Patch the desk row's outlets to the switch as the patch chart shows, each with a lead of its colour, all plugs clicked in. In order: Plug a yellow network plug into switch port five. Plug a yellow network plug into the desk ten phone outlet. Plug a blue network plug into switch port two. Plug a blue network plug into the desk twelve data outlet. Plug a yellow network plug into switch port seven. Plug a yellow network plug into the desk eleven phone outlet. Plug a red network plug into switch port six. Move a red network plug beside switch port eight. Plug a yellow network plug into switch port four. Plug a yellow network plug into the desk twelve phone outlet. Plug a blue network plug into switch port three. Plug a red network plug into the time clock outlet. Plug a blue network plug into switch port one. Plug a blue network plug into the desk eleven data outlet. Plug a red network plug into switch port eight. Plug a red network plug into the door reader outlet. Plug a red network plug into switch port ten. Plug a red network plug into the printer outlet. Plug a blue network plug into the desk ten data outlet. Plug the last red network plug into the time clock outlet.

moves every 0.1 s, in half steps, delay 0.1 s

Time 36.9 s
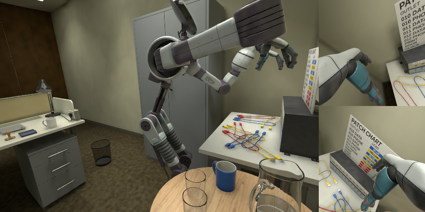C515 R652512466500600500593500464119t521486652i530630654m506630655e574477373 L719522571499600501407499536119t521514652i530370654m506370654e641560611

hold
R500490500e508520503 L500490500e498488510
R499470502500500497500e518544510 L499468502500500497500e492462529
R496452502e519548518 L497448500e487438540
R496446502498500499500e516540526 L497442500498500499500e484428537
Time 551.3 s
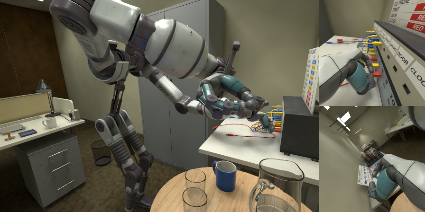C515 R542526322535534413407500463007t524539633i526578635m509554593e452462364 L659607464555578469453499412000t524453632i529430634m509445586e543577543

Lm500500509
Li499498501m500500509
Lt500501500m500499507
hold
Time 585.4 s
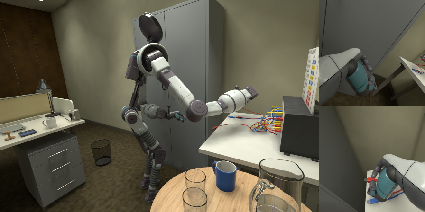C515 R653596575465573558586501551001t524543633i527572635m509556579e548577484 L552627592582550472468499405005t524460633i526423635m508446593e442605679

R463474455504554501500
R464478453502552501500e399512452
R466480452500552500500e401518467
R466482452500552500500e402524483
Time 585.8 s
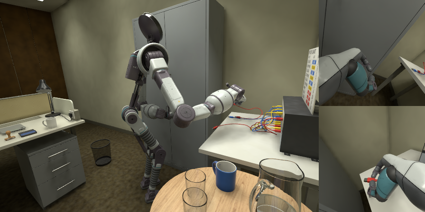C515 R646590565490572568599500514001t524543633i527572635m509556579e526579473 L552627592582550472468499405005t524460633i526423635m508446593e442605679

R465484449500552500500e404534501
R466484447500554500500
R467486445500554500500
R470488445498554499500
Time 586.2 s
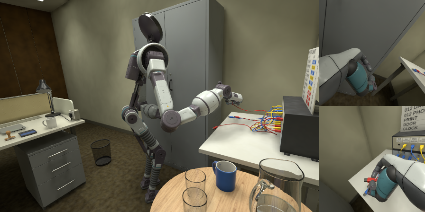C515 R639586553518572567596500474001t524543633i527572635m509556579e506588477 L552627592582550472468499405005t524460633i526423635m508446593e442605679

R472490446497554500500
R472490446497554500500
R470492445497554500500
R471494443499554502500
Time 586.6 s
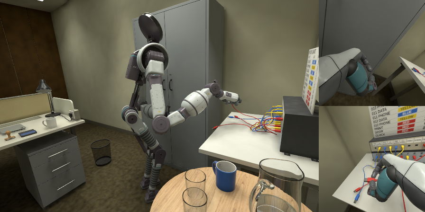C515 R634583540543572554578500438001t524543633i527572635m509556579e493598493 L552627592582550472468499405005t524460633i526423635m508446593e442605679

R471494441499554502500
R471494441496554502500
R469496439496554502500e486526576
R471498441499554502500e494518561
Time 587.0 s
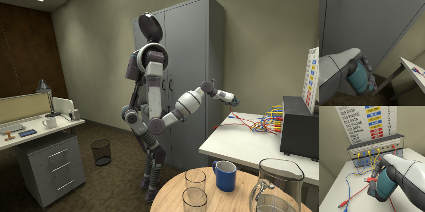C515 R628581526560572533548500412001t524543633i527572635m509556579e487605510 L552627592582550472468499405005t524460633i526423635m508446593e442605679

R471502441498554503500e503508527
R472504439498554503500e512506521
R473506437498554503500e519508518
R479508436498554503500e528502502
